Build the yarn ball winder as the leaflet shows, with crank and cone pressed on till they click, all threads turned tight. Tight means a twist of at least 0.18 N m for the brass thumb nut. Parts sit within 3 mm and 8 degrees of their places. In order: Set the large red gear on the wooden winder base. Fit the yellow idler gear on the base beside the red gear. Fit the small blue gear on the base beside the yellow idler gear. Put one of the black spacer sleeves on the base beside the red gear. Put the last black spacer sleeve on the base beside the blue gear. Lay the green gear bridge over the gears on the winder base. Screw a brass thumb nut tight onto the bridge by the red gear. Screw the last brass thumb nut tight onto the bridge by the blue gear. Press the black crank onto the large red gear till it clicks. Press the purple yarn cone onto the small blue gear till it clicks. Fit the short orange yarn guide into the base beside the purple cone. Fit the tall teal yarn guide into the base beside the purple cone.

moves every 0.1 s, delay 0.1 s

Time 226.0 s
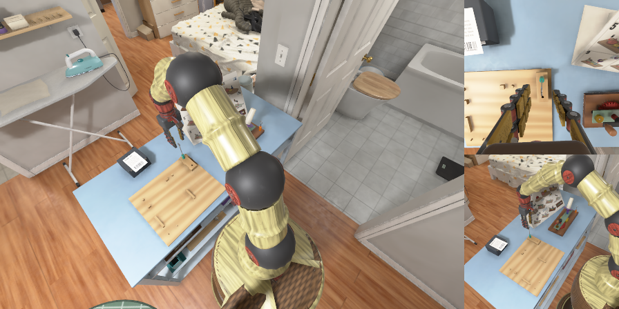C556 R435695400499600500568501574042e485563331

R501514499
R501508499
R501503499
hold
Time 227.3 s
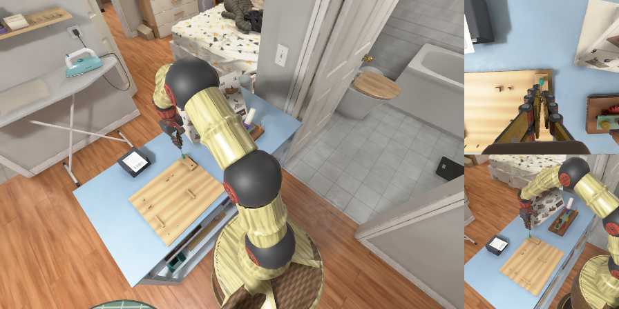C556 R436702400500600500568500574004e484566333

hold
hold
hold
hold
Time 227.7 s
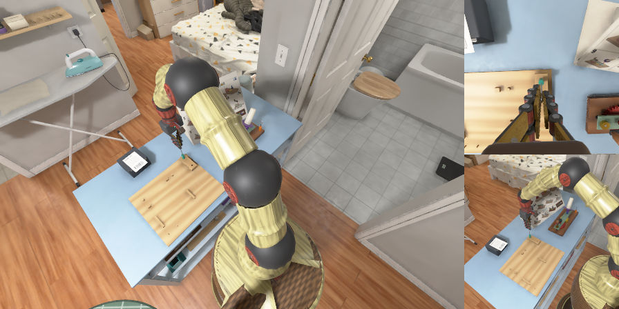C556 R436702400500600500568500574003e484566333

R501494500
R501488500
R501480499
R502474500
R509468506
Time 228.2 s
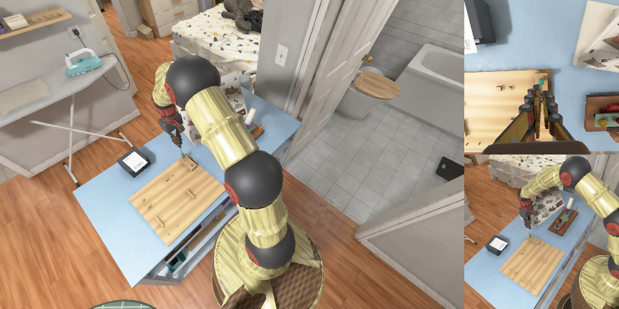C556 R436698399500600500568500574003e485564331

R520467513
R532475522
R542486530
R546497533
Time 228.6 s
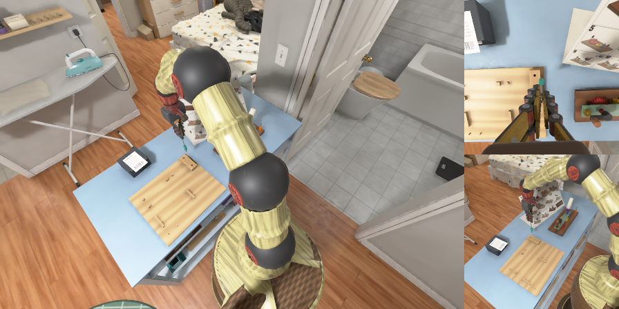C556 R445686407499600500568500574003e493559332

R546502534
R546505532
R546504531
R546504531
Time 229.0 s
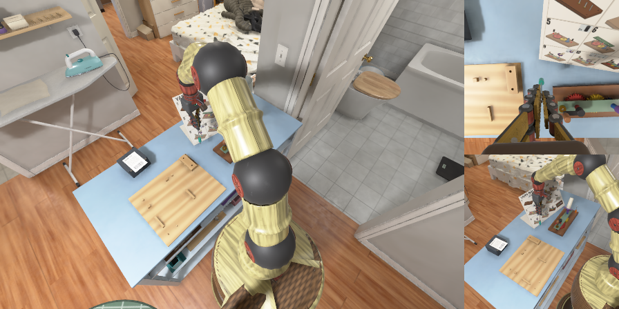C556 R462687419499600499568501574003e499561337

R546504532
R545505532
R545505532
R545505531
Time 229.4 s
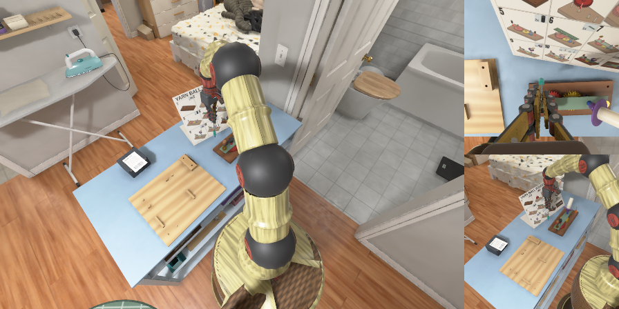C556 R483690435499600499568501574003e508568348

R545504531
R545504531501499500500
R545504531
R545505532
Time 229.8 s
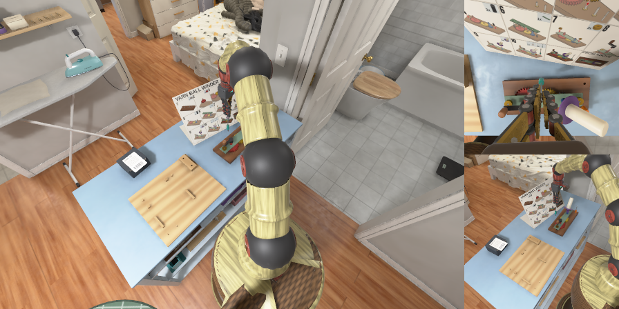C557 R500692446499600499567501574003e515573355

R544504532
R543505530
R541504528
R533503522
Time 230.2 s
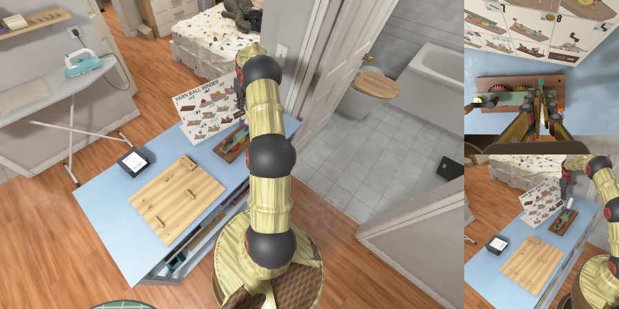C557 R519695460499600499567501574003e523584364

R523501515
R511499507
hold
hold
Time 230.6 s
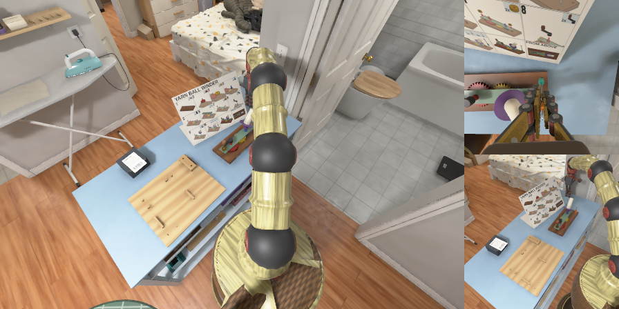C557 R529697467499600499567501574003e528591368

hold
R501498498
hold
hold
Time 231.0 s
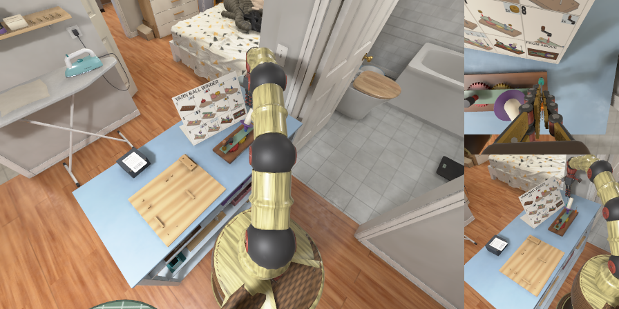C557 R529696468500600500567500574003e529591368

R500497497
hold
hold
hold
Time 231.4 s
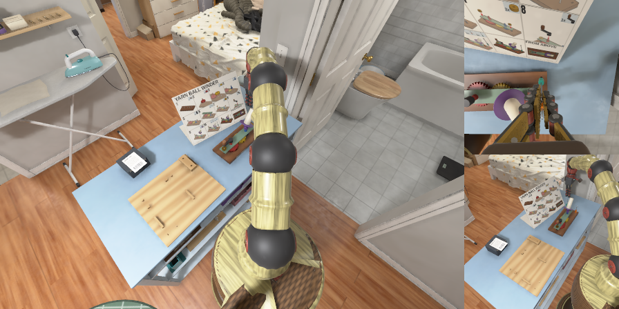C557 R529696467500600500567500574003e528590368

hold
R500499498
R499500498501500499500
R498502498
R498502498
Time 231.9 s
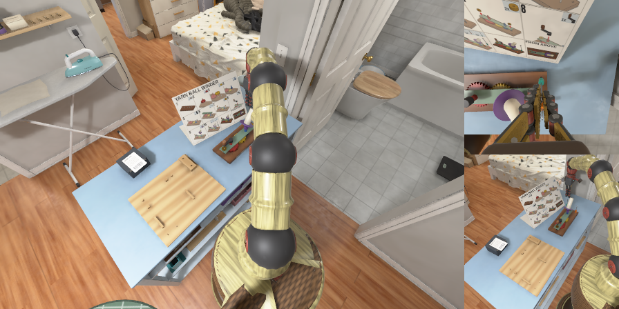C557 R529697467500600500567499574003e528591368

R500503498
R500503498
R500504498
R500503498
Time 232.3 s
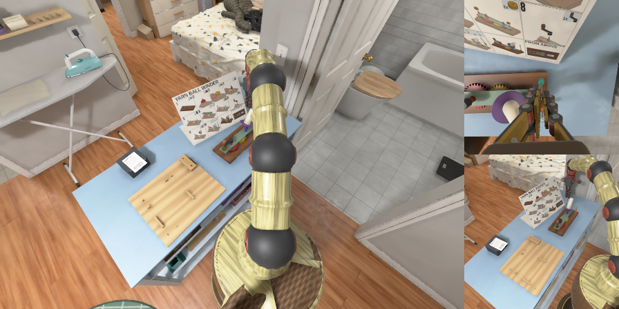C557 R529699467500600500567499574003e528591368

R500503498
R500503498
R500504498
R500503498
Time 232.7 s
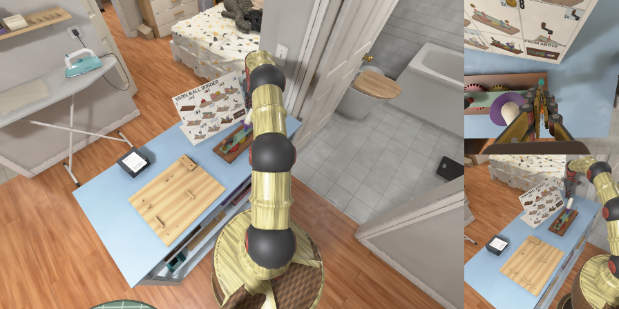C557 R529702467500600500567499574003e528593369

R500503498
R500503498
R500502498
R500498498
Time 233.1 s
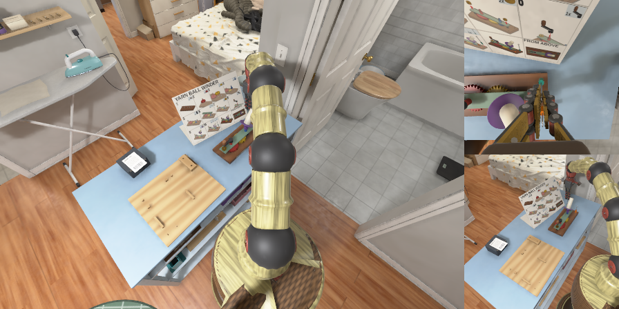C557 R529703468500600500567499574003e528594369

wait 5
R500498498500500500512
hold
hold
hold
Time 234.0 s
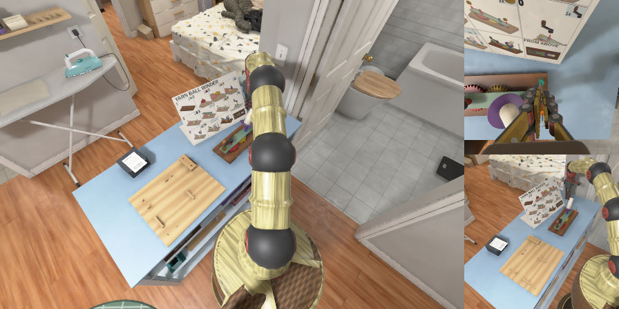C557 R529703467500600500567500574007e528594369

hold
hold
R499497498
R499486498
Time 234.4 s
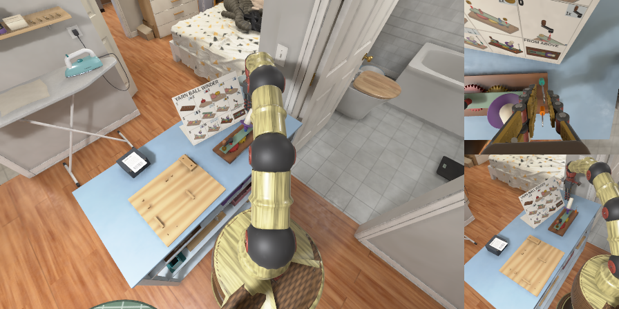C557 R529703467500600500567500574018e528593369

R500473498501500500540
R500457498501500500540
R500448495500500500540
R500446488500500500540
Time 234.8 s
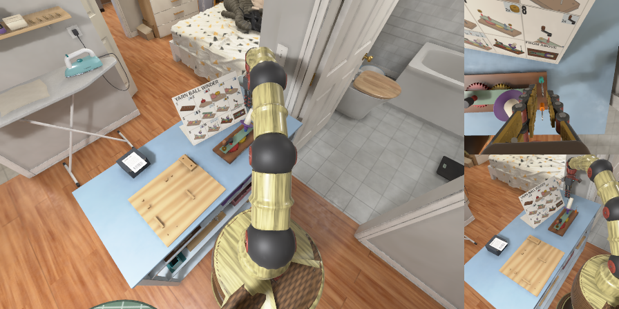C557 R529691467500600501567499574018e528585365

R500450479499500500540
R500461475499500500540
R500472477499500500539
R500485485
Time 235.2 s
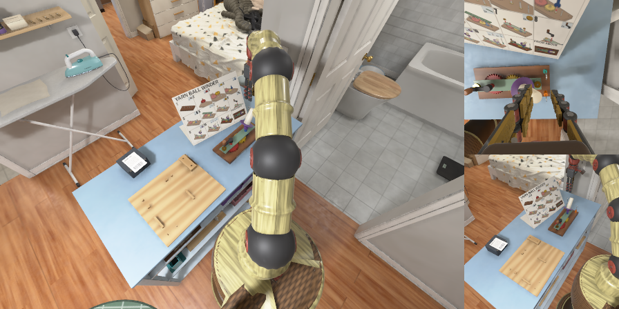C557 R529673460500600501567499574044e528572357

hold
hold
hold
hold
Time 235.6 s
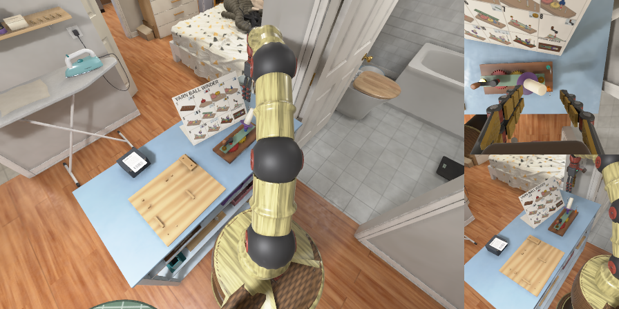C557 R529671458500600500567499574070e528571356

hold
hold
hold
R499498498
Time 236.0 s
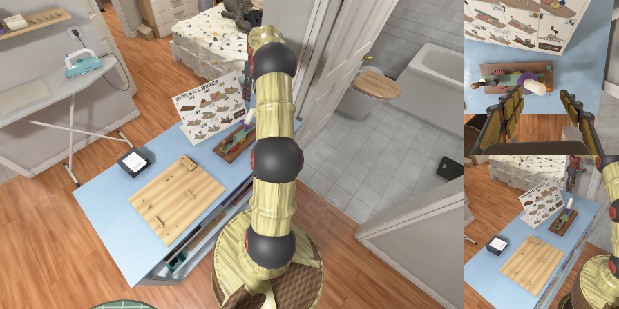C557 R529671457500600500567500574070e528571356

hold
hold
hold
hold
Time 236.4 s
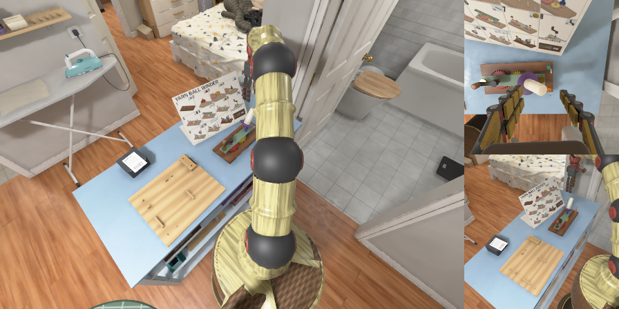C557 R528671457500600500567500574070e528571356

hold
hold
hold
hold
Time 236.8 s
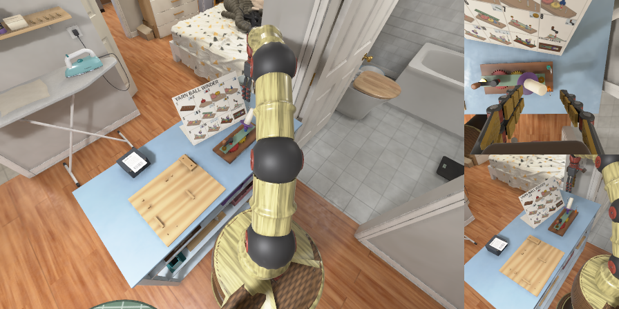C557 R528671457500600500567500574070e528571356

hold
hold
hold
hold
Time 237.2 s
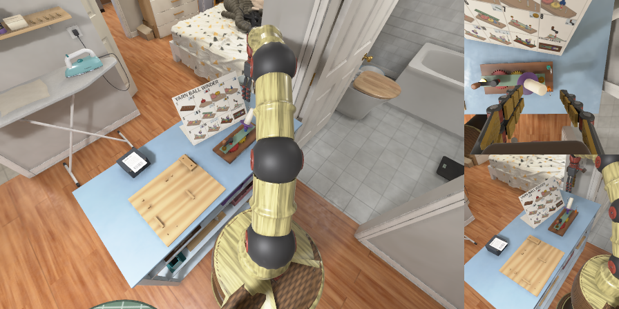C557 R528671457500600500567500574070e528571356

done
